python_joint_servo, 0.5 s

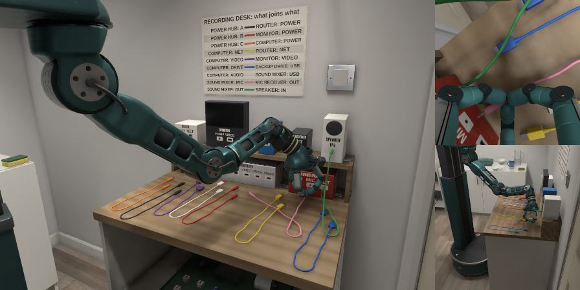R joints 3 45 62 -39 -71 -139, 675 -127 36, 9 -23 -97, -69 69 -22, 5, tips 0 -11 137, 8 5 136, -10 6 138. Torso joints 580. Base. Camera -96 -536 430, 66 70 -26, 72 -69 -2
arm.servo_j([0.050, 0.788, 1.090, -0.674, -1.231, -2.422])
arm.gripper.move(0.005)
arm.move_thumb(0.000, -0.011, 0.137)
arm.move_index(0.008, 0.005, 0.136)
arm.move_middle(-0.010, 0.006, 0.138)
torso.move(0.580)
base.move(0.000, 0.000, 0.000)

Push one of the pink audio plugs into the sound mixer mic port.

arm.servo_j([0.041, 0.827, 0.990, -0.694, -1.180, -2.371])
arm.gripper.move(0.000)
arm.move_thumb(0.000, -0.005, 0.133)
arm.move_index(0.003, 0.002, 0.133)
arm.move_middle(-0.001, 0.001, 0.132)
